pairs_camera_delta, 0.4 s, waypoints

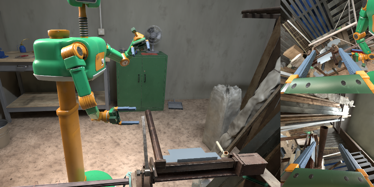R -26 118 952, 96 -5 -26, -17 -86 -47, 80. L 5 -235 1012, 7 61 -79, -93 32 17, 80. Camera 554, 2 -93 -36

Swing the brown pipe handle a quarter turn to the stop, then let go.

R: position x=+1 y=+3 z=+0 | L: position x=+1 y=+0 z=+0 rotation rx=+0.0 ry=+0.0 rz=+0.0
